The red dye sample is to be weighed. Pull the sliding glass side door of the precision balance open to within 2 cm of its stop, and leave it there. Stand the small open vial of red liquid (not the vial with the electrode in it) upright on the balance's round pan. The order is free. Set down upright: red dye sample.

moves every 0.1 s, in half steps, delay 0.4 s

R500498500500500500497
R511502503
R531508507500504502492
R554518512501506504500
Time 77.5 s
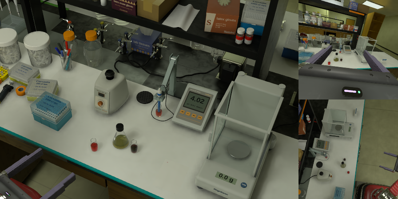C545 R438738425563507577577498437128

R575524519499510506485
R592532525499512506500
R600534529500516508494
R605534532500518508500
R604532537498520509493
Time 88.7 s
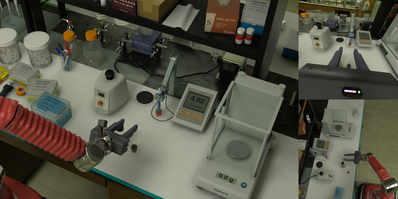C545 R483787503538540584590504457045

R430540484503460497500
R434540483501462498500
R440534484501466498500
R454528487501472498503
R467520490501480498500
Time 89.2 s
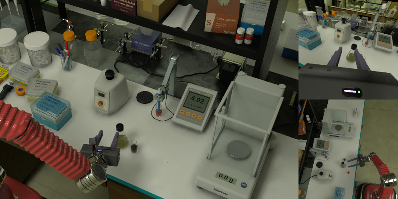C545 R464795498508536593600503491049

R480510495502488500500
R491502498
R498500500500498500500
R500498500
hold
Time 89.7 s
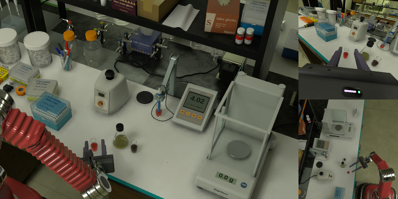C545 R451803495485534593599500516052

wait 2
R498512509
R496526519
R494540528500502500500
R495546532498502499495
R494544534
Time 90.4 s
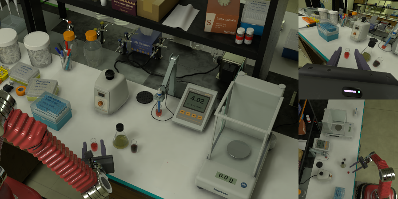C545 R450803495484534593599500517052

R495536532500502500492
R494524528500502500500
R495516522
R497506513
hold
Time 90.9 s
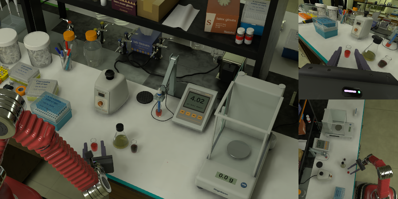C545 R449813502485535593599500516052

hold
R500498500500500500480
hold
hold
hold
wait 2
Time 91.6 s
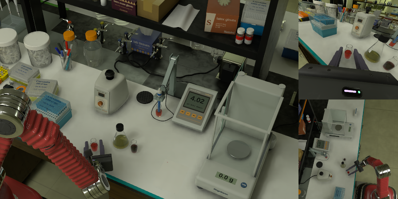C545 R448817506486535593599500515044

hold
hold
R502480500
R506460499500502500500
R510442498500506500500
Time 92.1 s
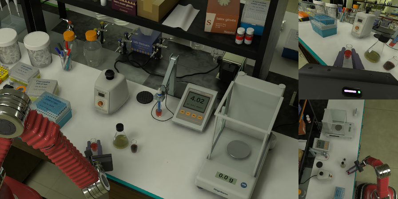C545 R448817507486535593599500515026

R516434498500510500500
R530422497500516500500
R544414495502522500500
R558410494502530500500
R568414494502536500500
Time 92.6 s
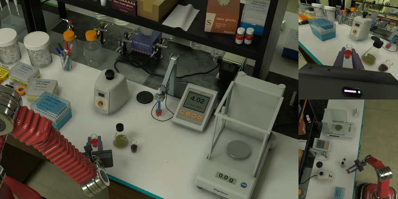C545 R450809506488535593599500512026

R577422496500538500500
R583430496500538500500
R586438498502540500500
R588444497502540500500
R588448499500540500500
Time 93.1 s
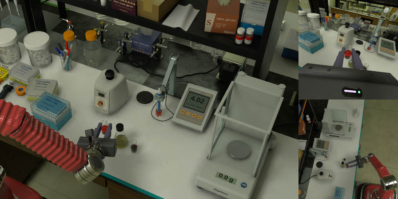C545 R464788505511535593599500488026

R588452499498540500500
R588456497498540500500
R585462496499540502500
R585466496499540502500
R583470496497540503500
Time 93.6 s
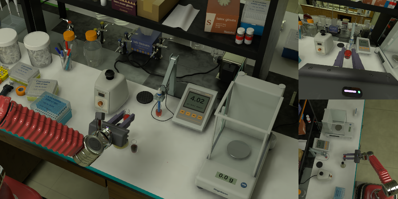C545 R489772505545536582588500452026

R582476497497538505500
R579480495495538505500
R577488496495538505500
R573496495495540505500
R570504493497540503500
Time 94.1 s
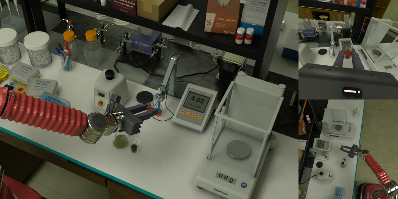C545 R509765504567539564569501427026

R570510493497540503500
R568516494496538501500
R568520492498538499500
R566526490499540496500
R564532493500538492500
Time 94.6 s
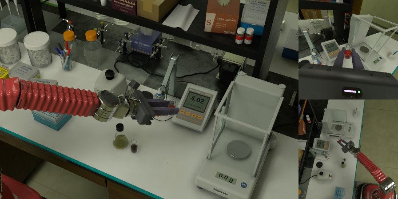C545 R528763502582544536540501408026

R562542493500538492500
R562550491500538492500
R559556490500538492500
R556560486500538492500
R550560486501534494500
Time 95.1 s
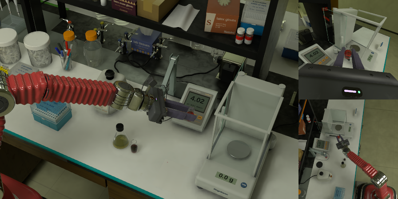C545 R545771500591542506507499400026

R540556488499530494500
R527542491499522494500
R517530494499516496500
R507512496
R502504500
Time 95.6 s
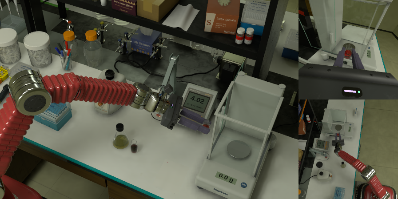C545 R560786497590537476475500403026

hold
hold
R517500492
R536502485
R554504479
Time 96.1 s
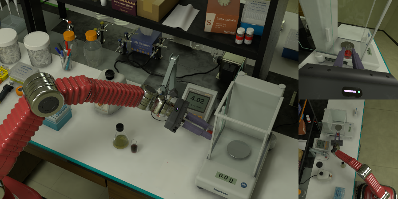C545 R563792496588534467465500406026

R564504474
R570504473
R571504470
R566508474
R556512476
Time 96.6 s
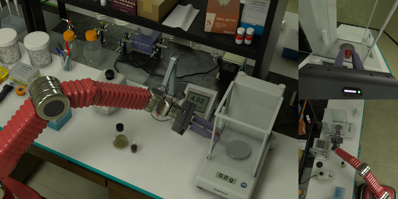C545 R571793493588535467465500406026

R534514488
R517516494
R504510499
hold
hold
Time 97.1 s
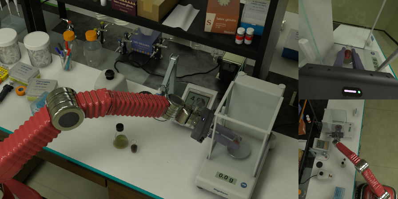C545 R588796487588535467465500406026

hold
hold
hold
hold
hold
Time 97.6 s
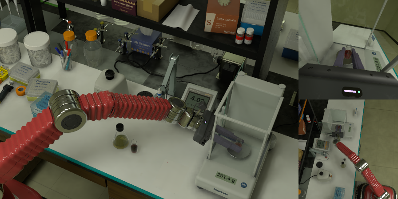C545 R589798487588534468466500406026

R500500500500502502521
hold
R500500500500500500500
hold
hold
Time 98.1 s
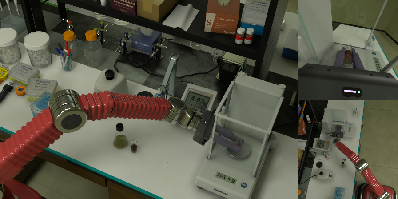C545 R589798487588535467465500406026

hold
hold
hold
R494496501
R479492507
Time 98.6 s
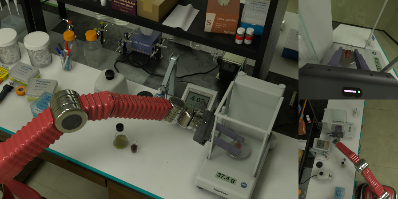C545 R589798487588535467465499406047

R462488513500500500503
R445484519
R433482522500500502507
R422474525503498503500
R415466525504498507508
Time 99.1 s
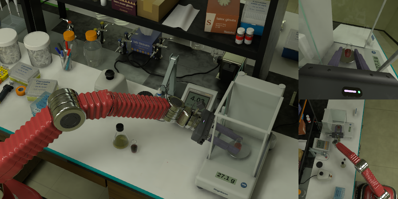C545 R585797488588535467465500406047

R411460524502498510500
R411458524503496512505
R419460522503496512500
R432466516505498511500
R449476512502498508500
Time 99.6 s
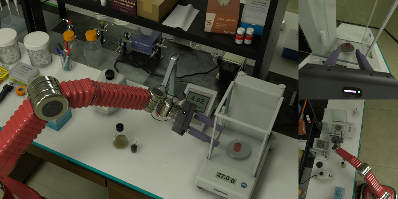C545 R565790494587538469467500406062

R467482508501498506500
R484492504
R496496501500500502503
hold
hold
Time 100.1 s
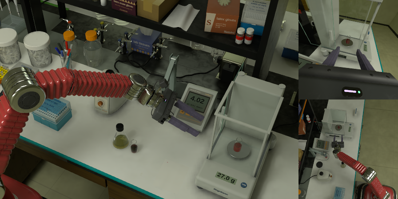C545 R549783498585545473470499405067

hold
hold
hold
hold
hold
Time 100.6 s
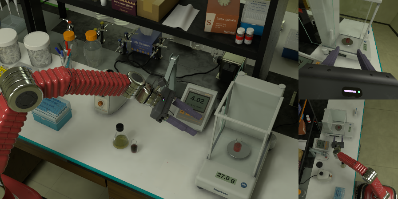C545 R548783499585546473470499405070

hold
hold
hold
hold
hold
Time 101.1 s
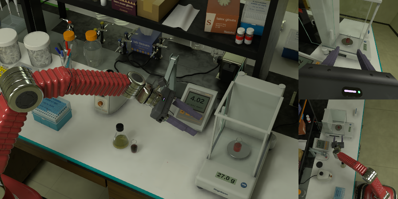C545 R548783499585546473470499405070

hold
hold
hold
hold
hold
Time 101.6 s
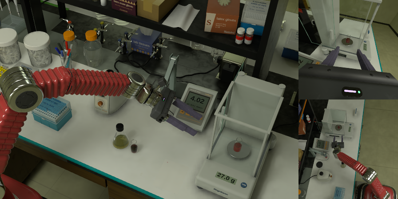C545 R548783499585546473470499405070

hold
hold
hold
hold
hold
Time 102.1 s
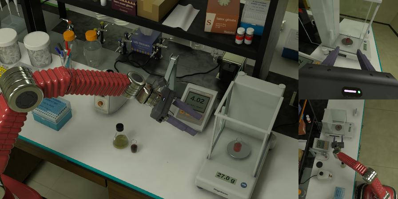C545 R548783499585546473470499405070

done
